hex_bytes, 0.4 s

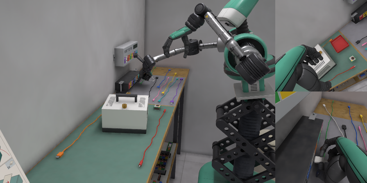R 13 510 1833, -45 88 16, 36 2 93, 3, tips 15 34 106, 23 59 109, 6 45 63, -10 43 56, -22 42 51. L 181 230 1286, 0 100 0, 97 0 -26, 61, tips 15 -9 125, 21 -85 126, 4 -85 125, -12 -86 122, -27 -87 110. Base. Camera 538, 0 30 95, 100 -1 0

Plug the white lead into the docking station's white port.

7638167AA8627E16F1E5D8007B08137FA8457FB8008008008008008008008008008008008008008008005E08008008008008008008008008008008008008008008008047FF800
